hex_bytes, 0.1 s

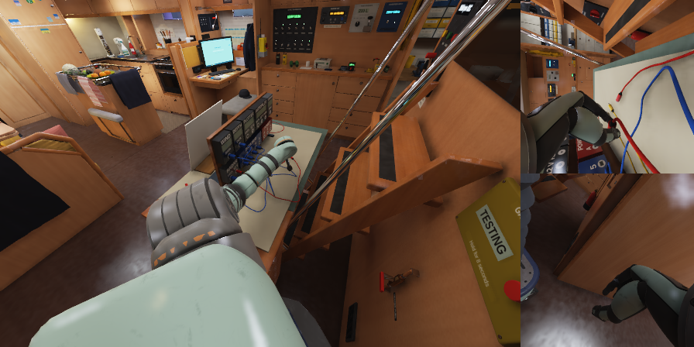R 264 878 -328, 0 100 0, 79 0 61, 13, tips 13 22 105, 13 57 105, 6 37 62. L 89 542 696, -41 80 43, -73 -1 -68, 3, tips 13 -28 105, 14 -48 106, 6 -38 53. Base. Head 62 42. Camera 1468, -3 68 73, 100 4 0

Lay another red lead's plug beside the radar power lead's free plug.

800800800800800800D758008008008008008008008008007F37FC7FD7FD7DA7FDFFF7F383C81B7F87CC81E800800800800800800800800
